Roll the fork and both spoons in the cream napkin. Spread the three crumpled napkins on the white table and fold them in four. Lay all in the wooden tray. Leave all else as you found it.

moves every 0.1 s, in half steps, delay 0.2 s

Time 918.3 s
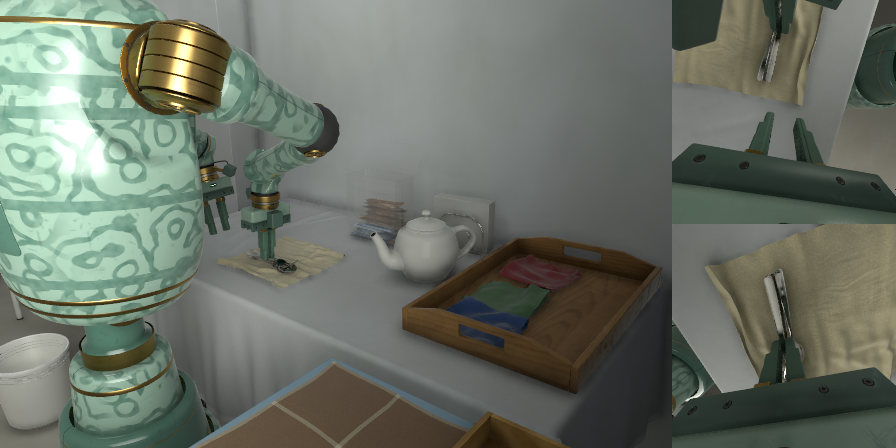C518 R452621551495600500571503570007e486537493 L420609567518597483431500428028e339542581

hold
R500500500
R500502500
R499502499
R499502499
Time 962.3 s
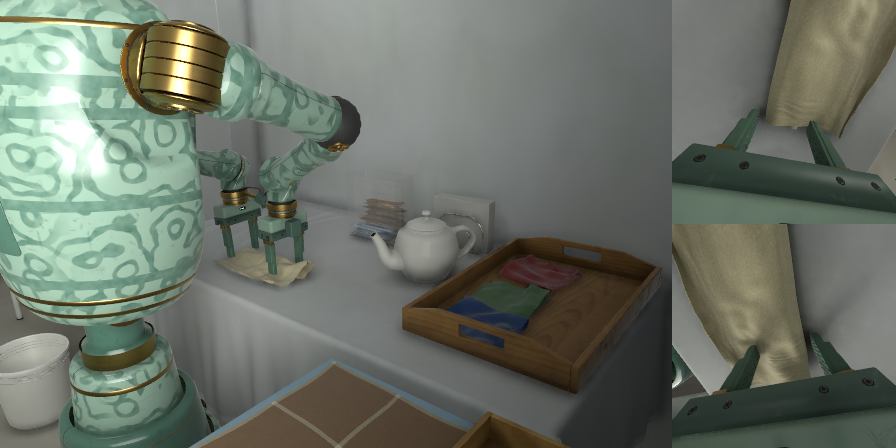C518 R464624542500600500569500573072e496534487 L432625571505600495431499428066e360552578

hold
R500498500500500500497
hold
R499500499500500500497
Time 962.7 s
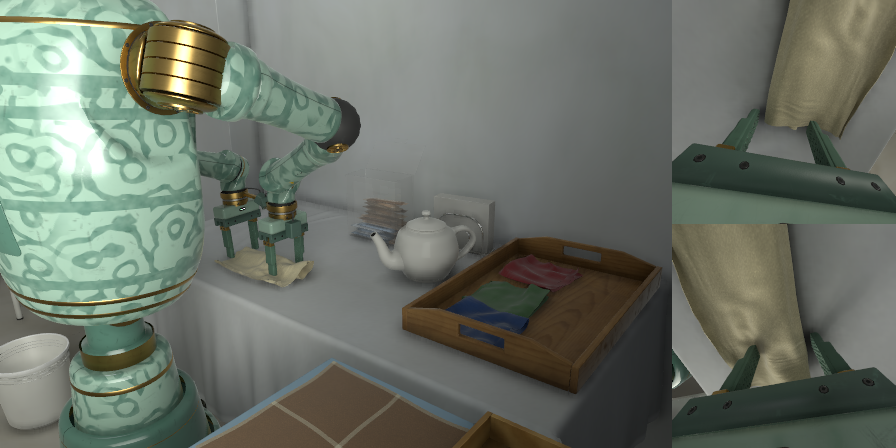C518 R464625542500600500569500573070e495534487 L432625571505600495431500428066e359552578

hold
R500500497500500500497
R500500500
R500500500500500500497
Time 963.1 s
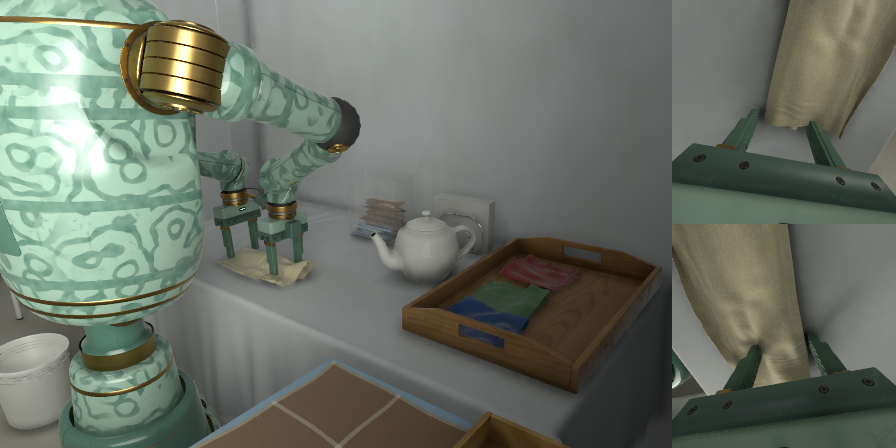C518 R464625542500600500569500573063e495535487 L432625571505600495431500428066e359552578

hold
R500498500500500500497
hold
R500500500501500499497
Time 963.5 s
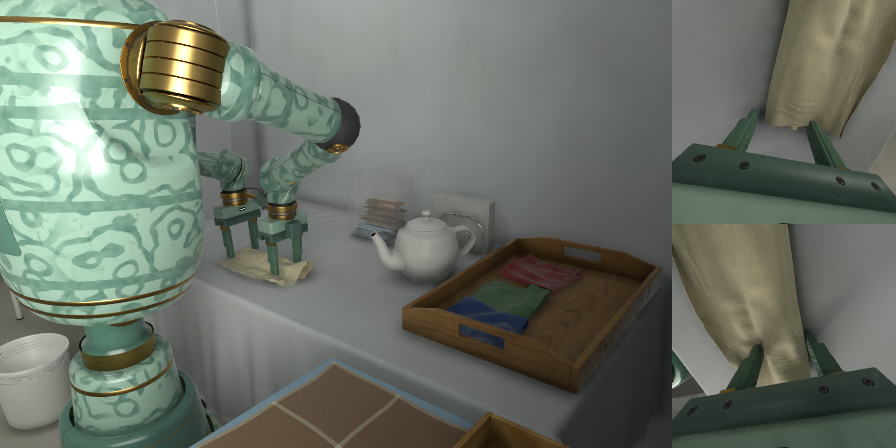C518 R464625542500600500569501573057e495535487 L432625571505600495431500428066e359552578

hold
hold
hold
R499498499500500500497
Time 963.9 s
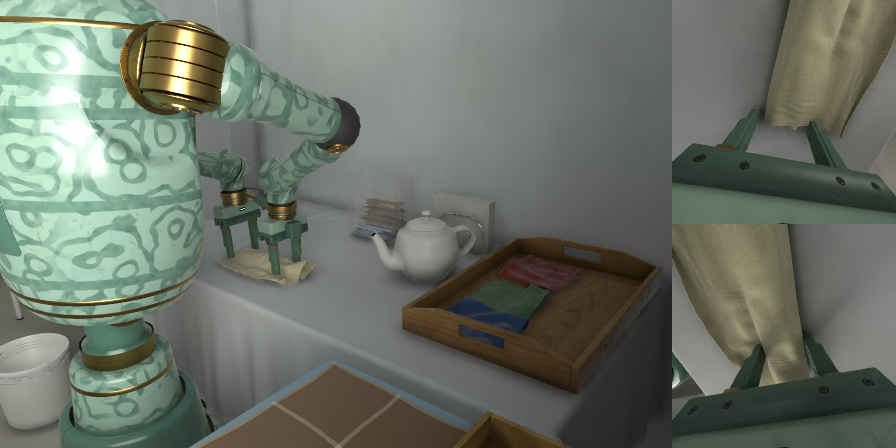C518 R464625542500600500569500573054e495535487 L432625571505600495431500428066e359552578

R499498499500500500509
R501498499500500500497
hold
R500500500
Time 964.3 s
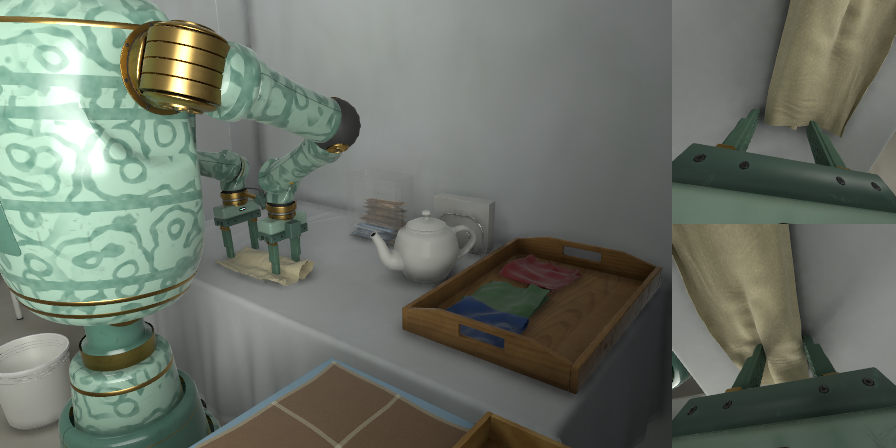C518 R464625542500600500569500573051e495535487 L432625571505600495431500428066e359552578

R499500499500500500496
hold
R500498500500500500503
hold
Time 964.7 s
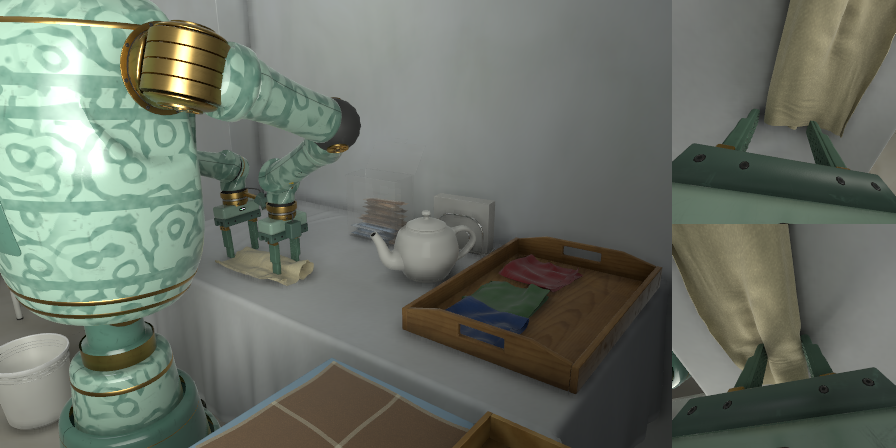C518 R464625541500600500569500573047e495535487 L432625571505600495431500428066e359552578

R500500500500500500497
hold
R499500499500500500497
hold
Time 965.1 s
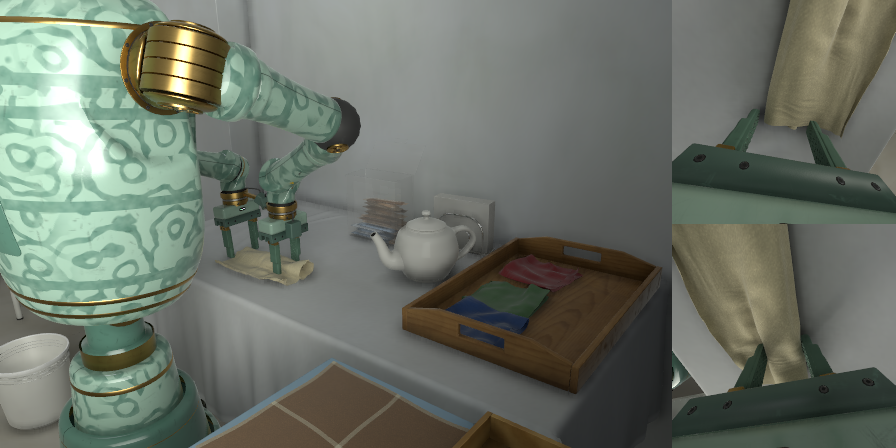C518 R464625542500600500569500573047e495535487 L432625571505600495431500428066e359552578

hold
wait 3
R500498500501500501497
R500498500501500501496
R500500500500500500500
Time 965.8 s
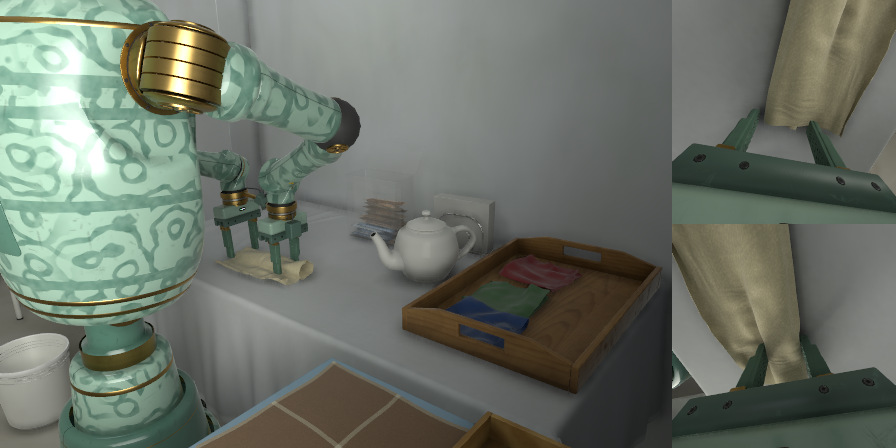C518 R464625542500600500569500573044e495535487 L432625571505600495431500428066e359552578

hold
R499500499500500500497
hold
R501498499500500500497
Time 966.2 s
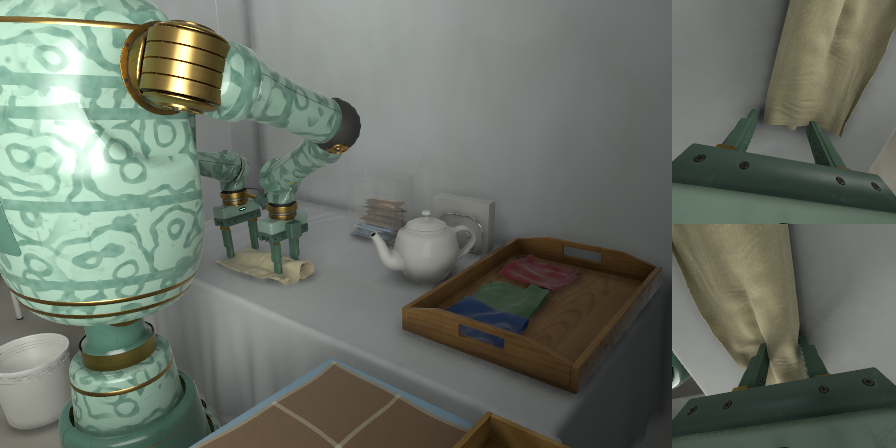C518 R464625542500600500569500573037e496535487 L432625571505600495431500428066e359552578

hold
R500498500500500500497
hold
R499500499500500500497
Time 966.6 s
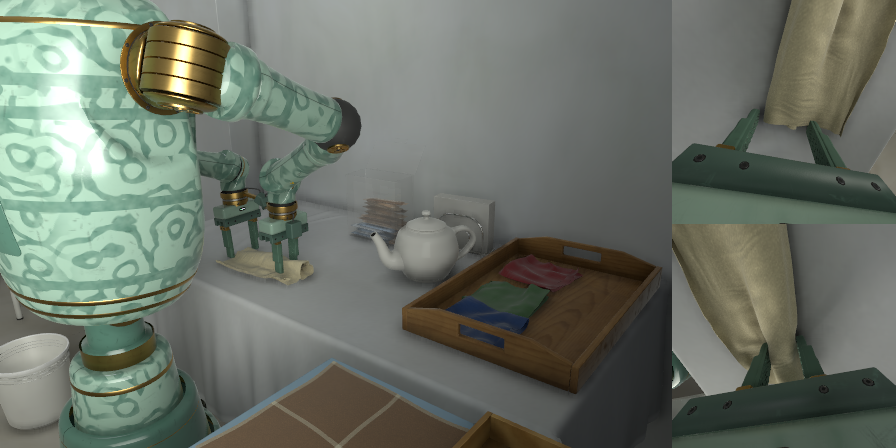C518 R464625542500600500569500573031e496535487 L432625571505600495431500428066e359552578

hold
R499500499500500500497
hold
R500498500500500500497
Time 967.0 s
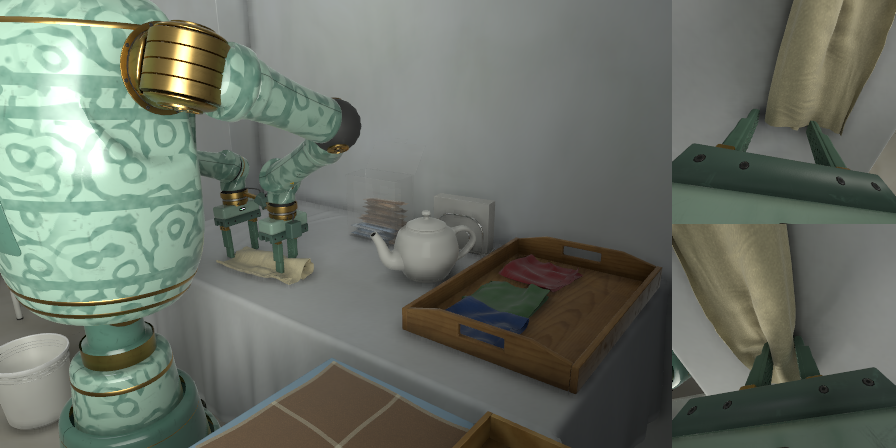C518 R464625542500600500569500573026e496535487 L432625571505600495431500428066e359552578

hold
R500500500500500500497
hold
hold
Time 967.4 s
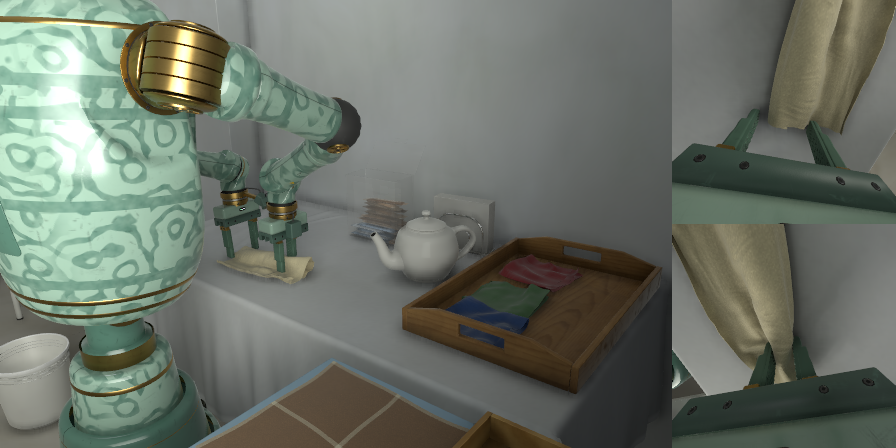C518 R464625542499600500569500573020e496535487 L432625571505600495431500428066e359552578

hold
hold
hold
hold
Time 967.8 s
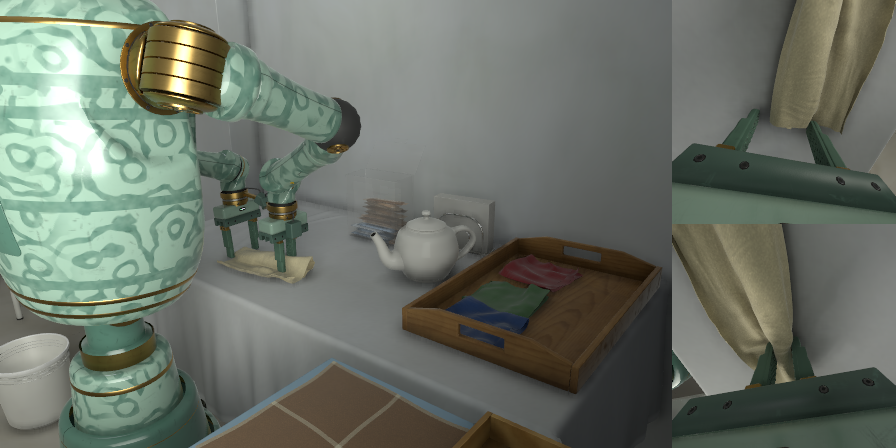C518 R464625542499600500569500573020e496535487 L432625571505600495431500428066e359552578

hold
hold
hold
L501500499500500500497
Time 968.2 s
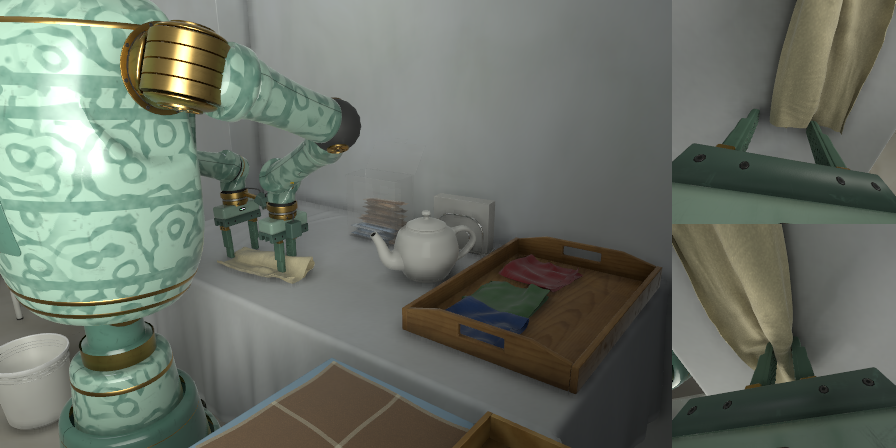C518 R464625542500600500569500573020e496535487 L432625571505600495431500428066e359552578

hold
L500502497500500500497
L501502496
L501500496500500500497
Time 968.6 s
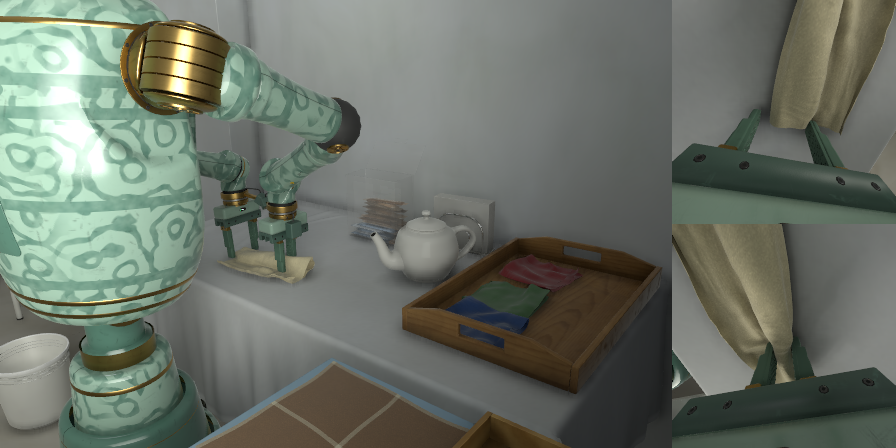C518 R464625542499600500569500573020e496535487 L432625571505600495431499428060e360552578

hold
L500498500500500500497
hold
L500500500500500500497
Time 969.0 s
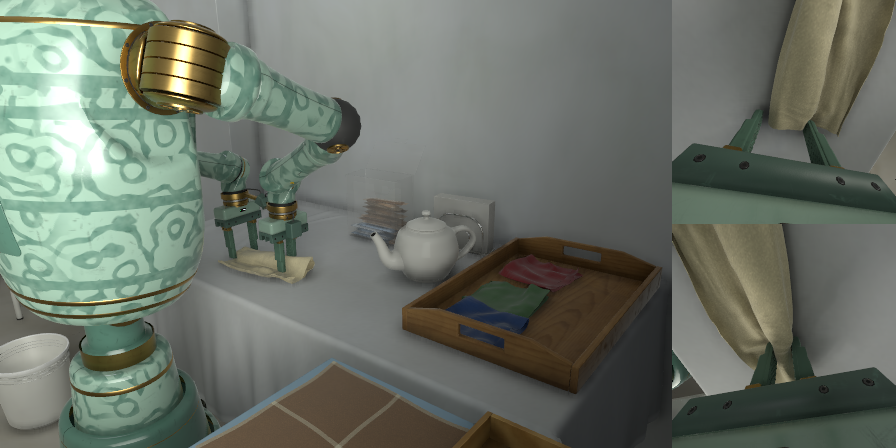C518 R464625542499600500569500573020e496535487 L433626570505600495431499428054e360553578

hold
L500500500500500500497
hold
L500498500501500499497
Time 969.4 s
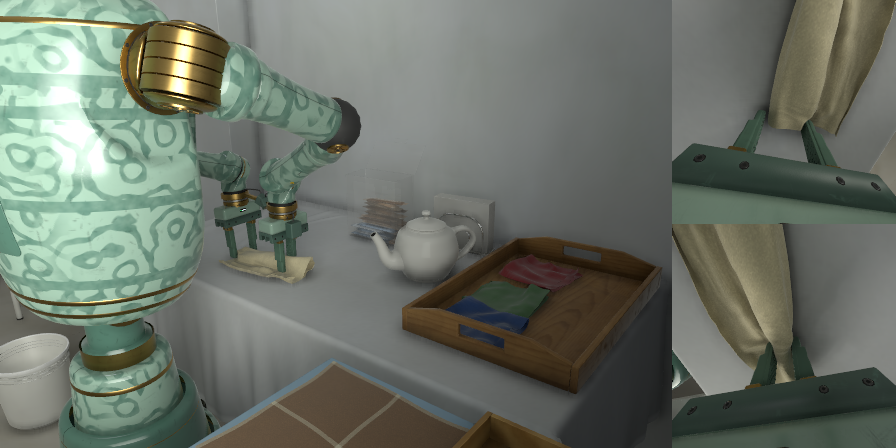C518 R464625542500600500569500573020e496535487 L433626570505600494431499428048e360553578

hold
L499500499500500500500
hold
L500500500500500500497
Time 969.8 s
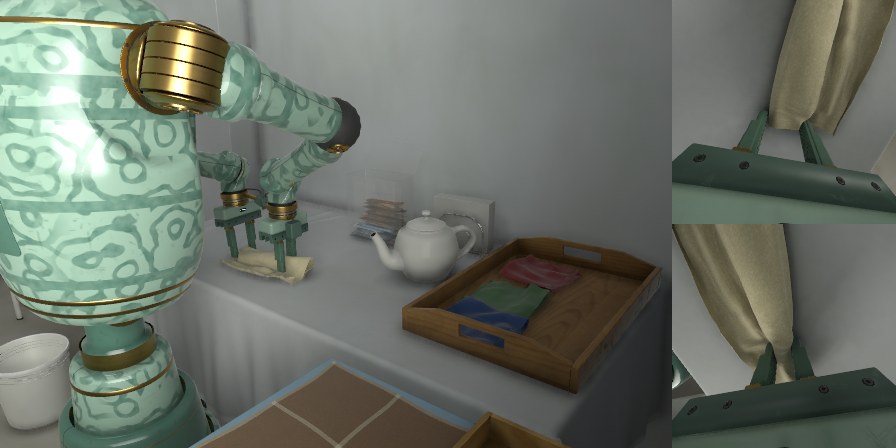C518 R464625542500600500569500573020e496535487 L433626571505600495431500428045e360553578

L500498500
L500498500500500500497
hold
L500500500500500500497
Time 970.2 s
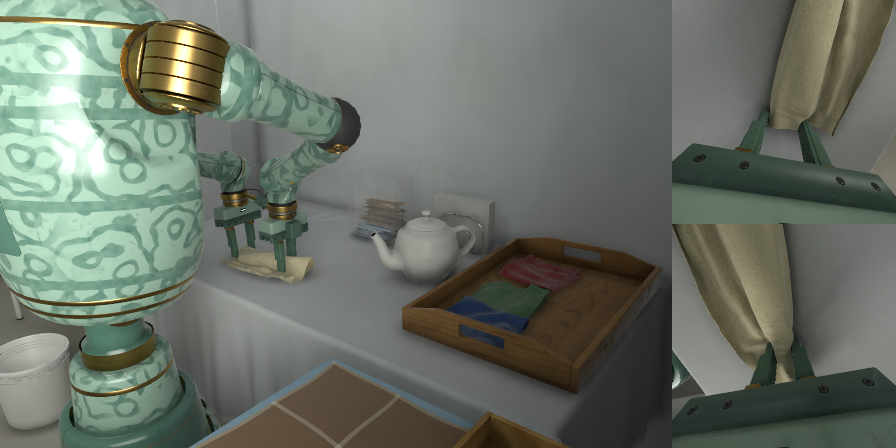C518 R464625542500600500569500573020e496535487 L432626570505600495431500428039e360553578

hold
L500498497500500500497
hold
L500500500
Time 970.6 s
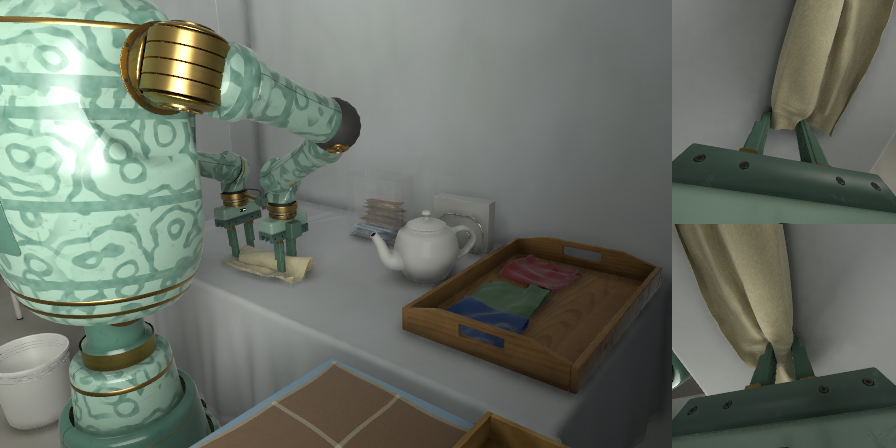C518 R464625542500600500569500573020e496535487 L432626571505600495431500428033e360553578

hold
L500500500500500500497
hold
L500498500500500500497
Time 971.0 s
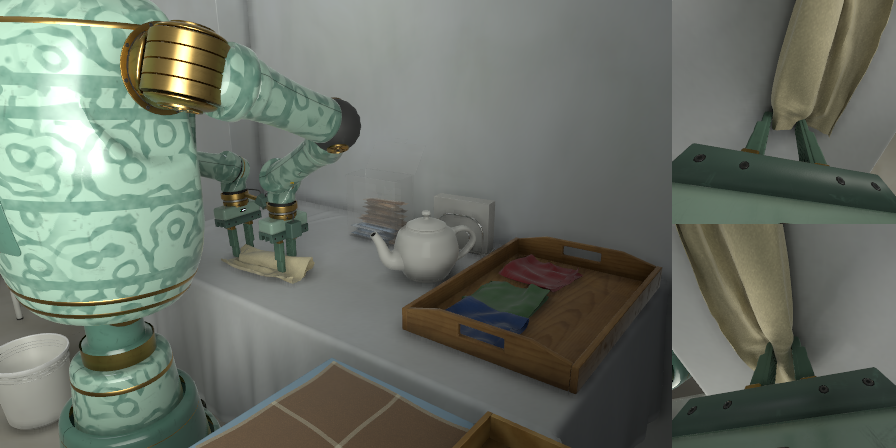C518 R464625542500600500569500573020e496535487 L433626571505600495431500428030e360553578

hold
L499498499500500500497
hold
hold
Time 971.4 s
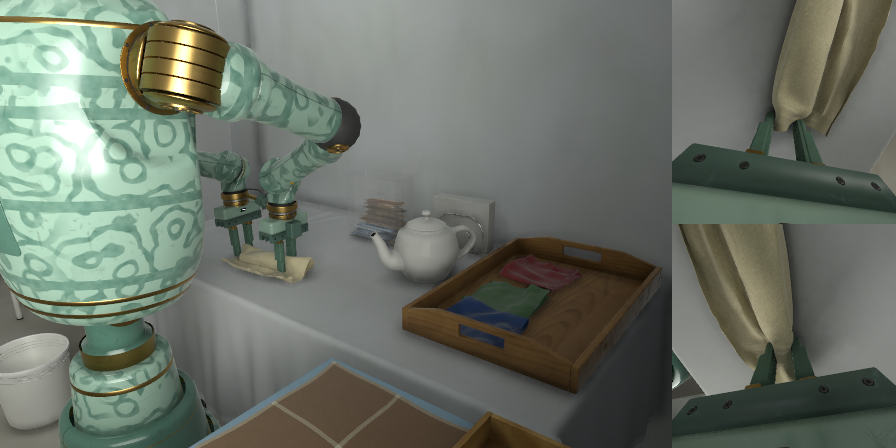C518 R464625542500600500569500573020e496535487 L433626571505600495431499428024e360553578

L500500500
L500500500500500500497
hold
L500500500500500500497
hold
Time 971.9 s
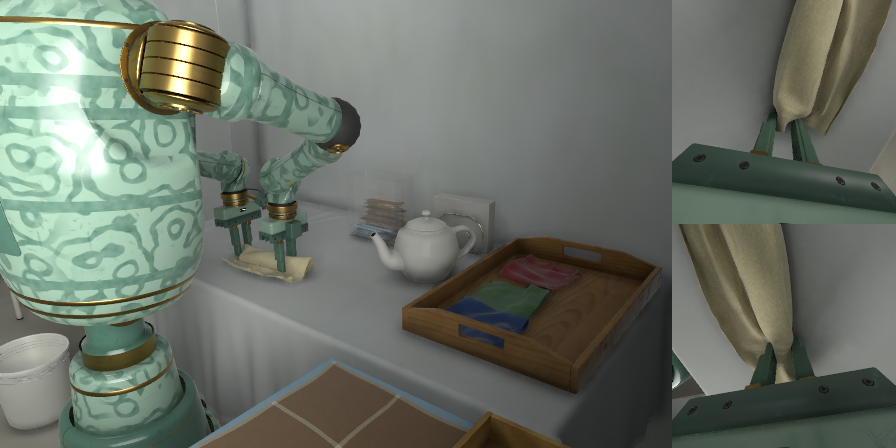C518 R464625542500600500569500573020e496535487 L432626570505600494431499428022e360552578

L501498499501500499497
hold
hold
hold
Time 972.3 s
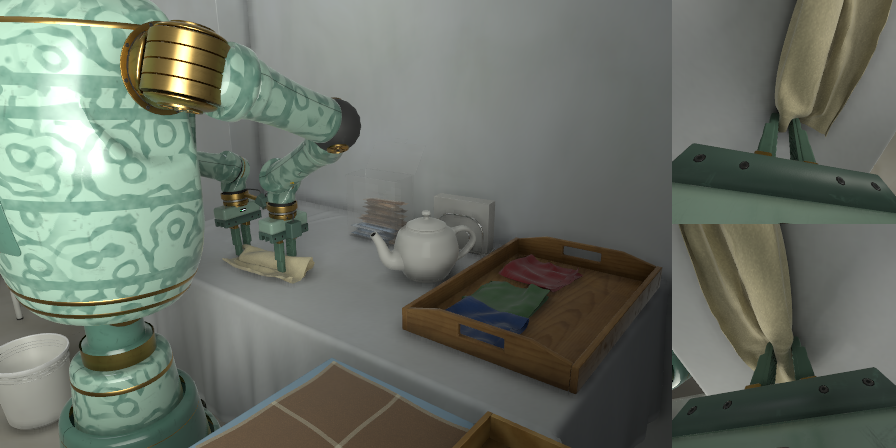C518 R464625542500600500569500573020e496535487 L433626570505600495431500428016e360553578

L499500499500500500497
hold
L500500500500500500497
hold
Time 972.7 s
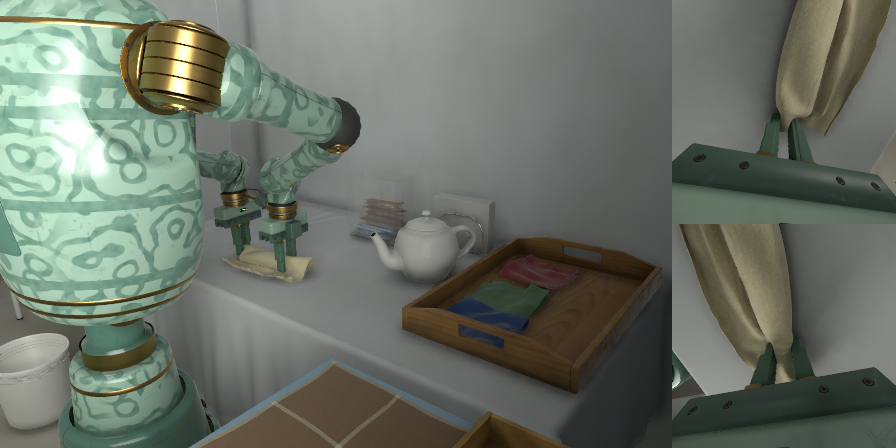C518 R464625542500600500569500573020e496535487 L433626570505600495431500428013e360553578

L500498500500500500497
hold
L500500500500500500497
L500500500
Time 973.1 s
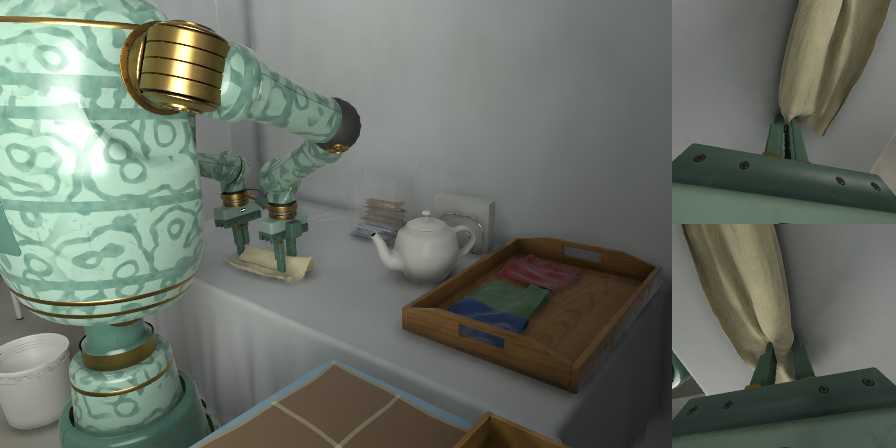C518 R464625542500600500569500573021e496535487 L433626570505600495431500428004e360553578

hold
hold
hold
L500498500500500500507
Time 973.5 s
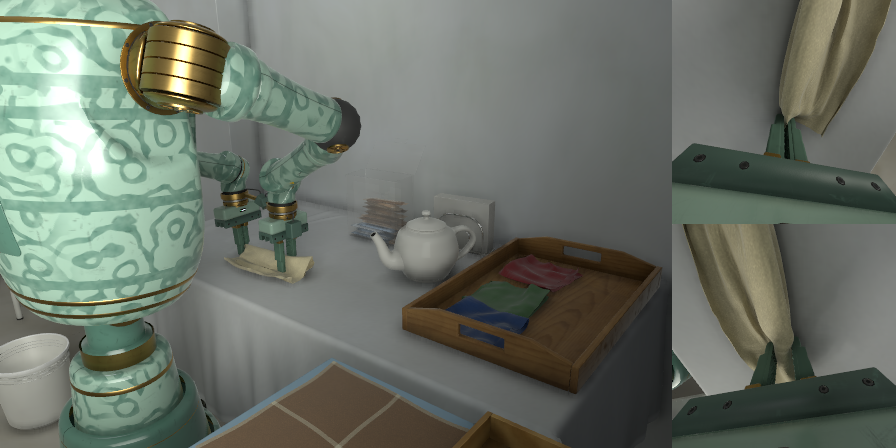C518 R464625542500600500569500573021e496535487 L433626570505600495431500428003e360553578

hold
hold
L499500499
hold
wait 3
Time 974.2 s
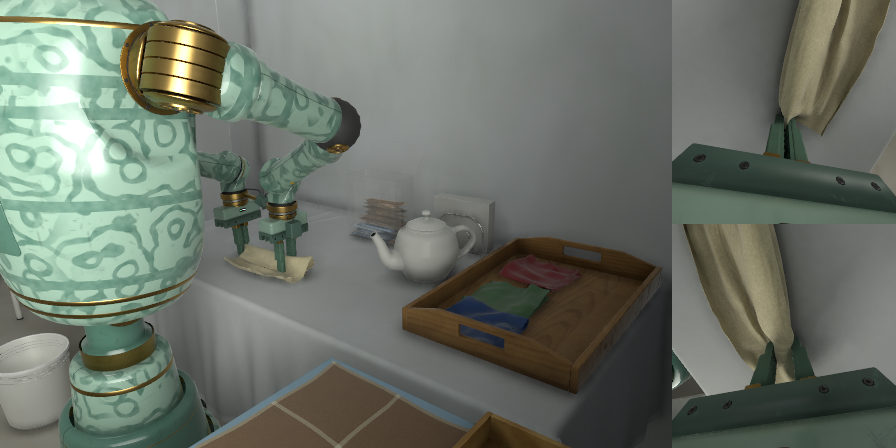C518 R464625542500600500569500573021e496535487 L432626570505600495431500428003e360553578

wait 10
R499498499 L500496500
R499494499 L500494500
R500490500 L500490500
R500486500500500500497 L500488500
R500484500500500500496e504482504 L499484499
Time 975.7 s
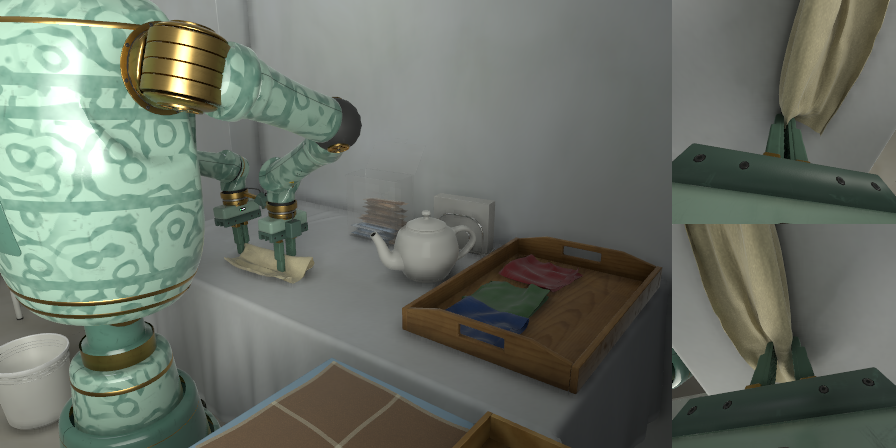C518 R464624542499600500569500573020e496534487 L433625570505600495431500428003e360552578

R500482500 L499482499
R500480500 L500480500
R499480499 L500482500
R499482499 L500482500
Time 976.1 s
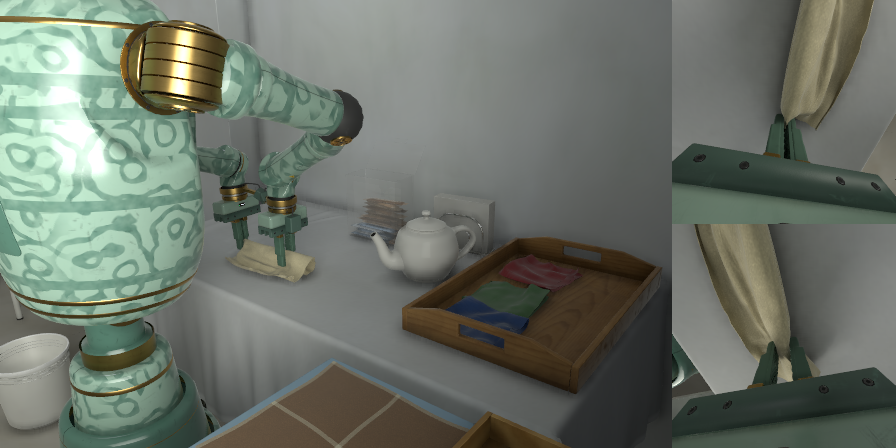C518 R464621542500600500569500573017e497531488 L432622570505600495431500428003e359551579

R499484499 L500484497
R500488500 L500488497
R500490500 L500492500
hold
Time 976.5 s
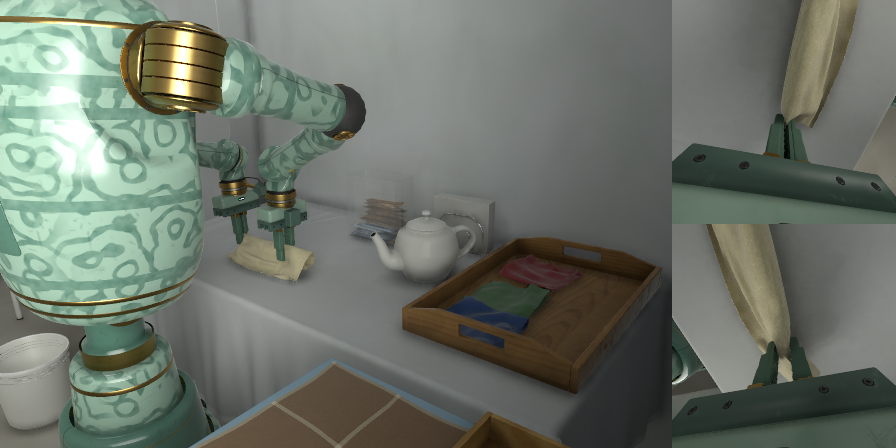C518 R464617542499600500569500573017e498529488 L433618570505600495431500428003e359549580

hold
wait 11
R501496499 L500496497
R500492497 L500494497
R501488496 L501488496
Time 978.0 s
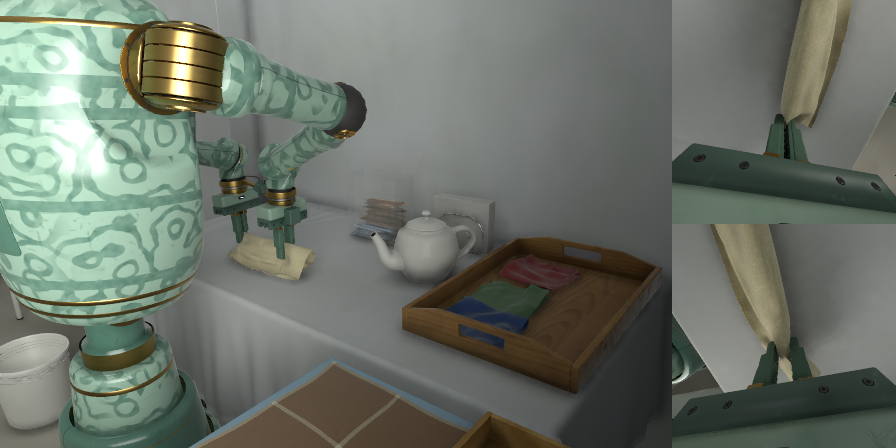C518 R464617542499600500569500573017e498528488 L433618571505600495431500428003e359549580

R503484494 L501484496
R501480493 L501480493
R501476493 L503476491
R503472491 L503472491499500499500
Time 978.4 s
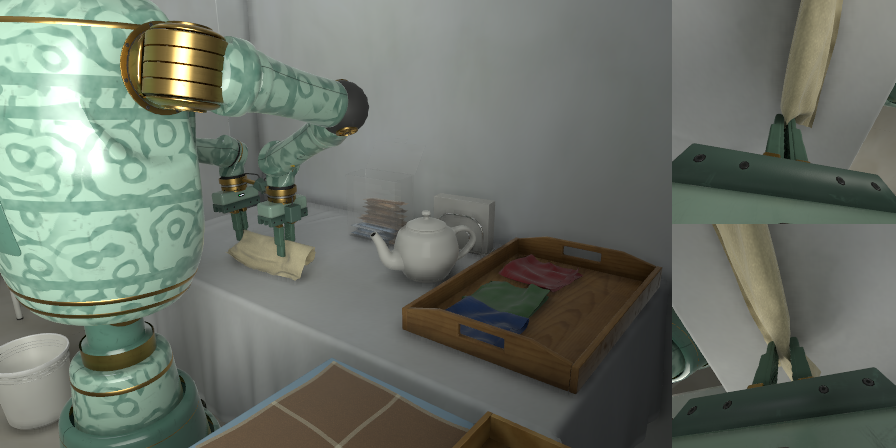C518 R465614541499600500569500572017e500527487 L433616570505600495431500428003e359548580

R504470490 L503470491
R504468490 L504468490
R504468490 L503468489
R505468489 L503468489499500499500
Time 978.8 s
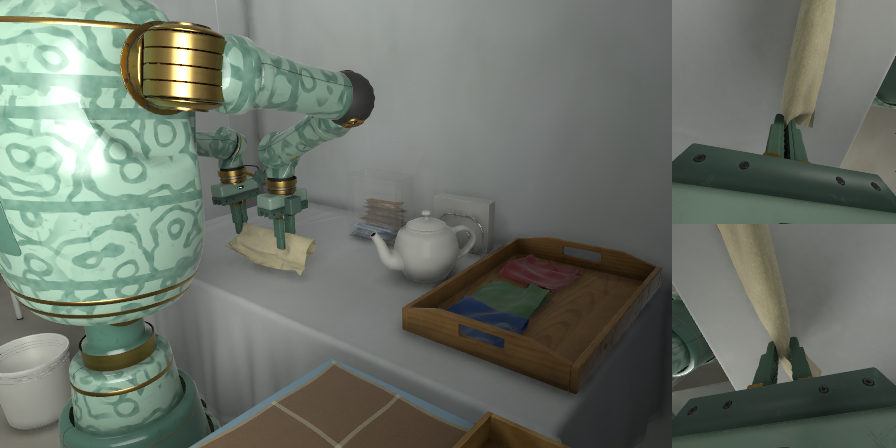C518 R465609539499600500569500572017e502523486 L433610568506600494431500428003e359546582

R504466490 L504468490
R501468490 L504468490
R504470490 L504470490497500500500
R504472490 L504472490
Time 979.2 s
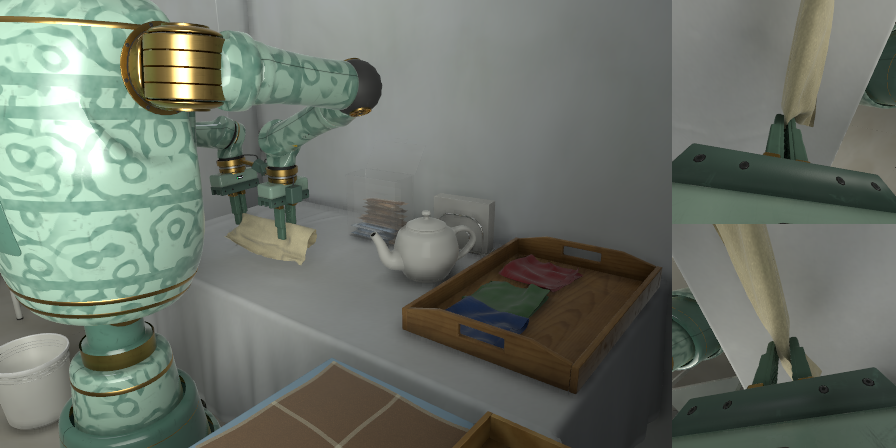C518 R466602537499600500569500573017e505518484 L434603566507600494431500428003e360543583

R503474491 L503474491
R501478493 L501478493
R503482494 L501482493
R501486496 L501486496499500499500
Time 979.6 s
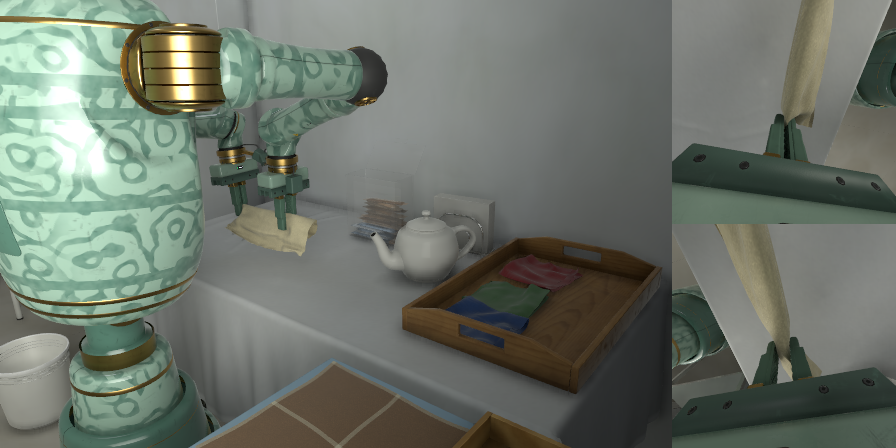C518 R467596535499600500569500573017e507514483 L435597564507599493431499428003e361541585

R500490497 L500492497
L500496497
hold
L500498500
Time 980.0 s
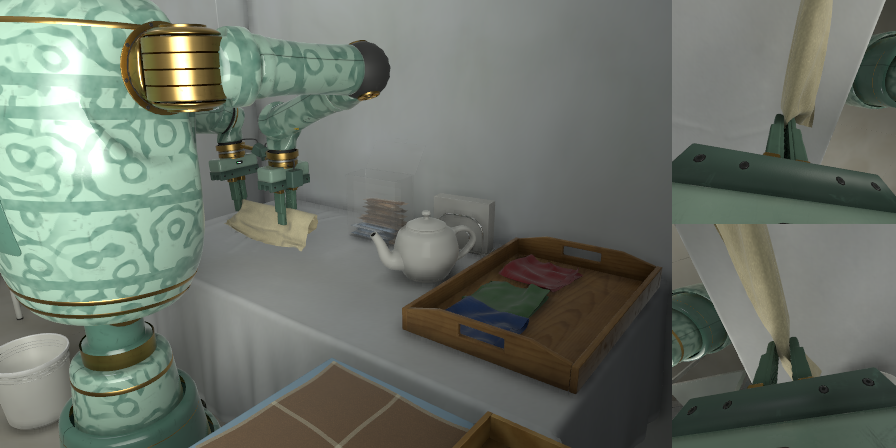C518 R467593535499600500569500573017e508512482 L435595564507599492431499428003e361539585

hold
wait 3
B500499498
B500499495
B500500492
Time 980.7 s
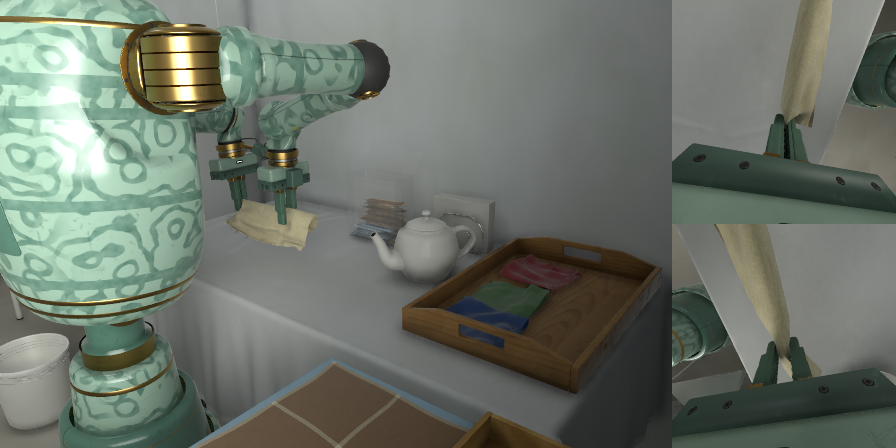C518 R467593535499600500569500573017e508512482 L435594564507599492431499428003e361539585

B500500490
B501499489
B501499487
B500499485
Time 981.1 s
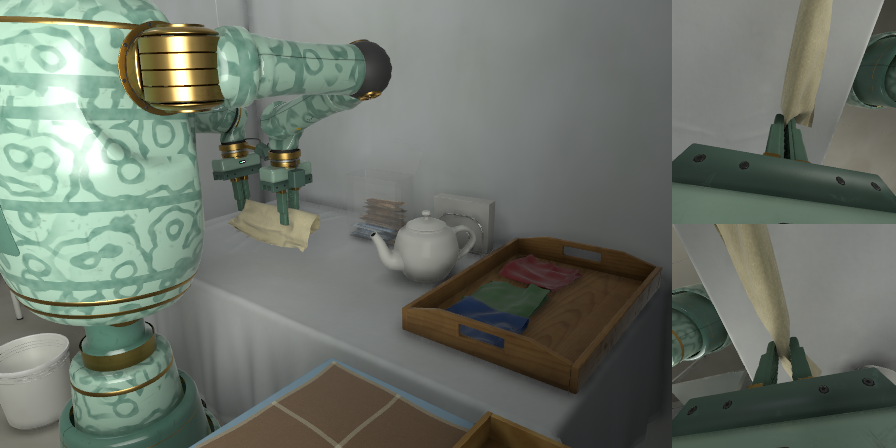C518 R469593533499600500570500571017e509512479 L438594563507599492429499429003e364539586

B500499484
B501499483
B501499482
B501499483
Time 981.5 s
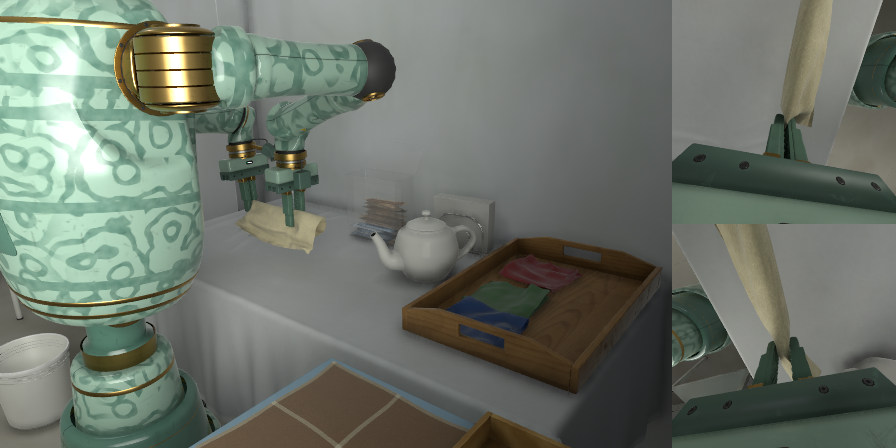C518 R472593530499600500573500568017e510512474 L442594560507599492427499432003e370539587

B500499484
B500499484
B500499485
B501499487
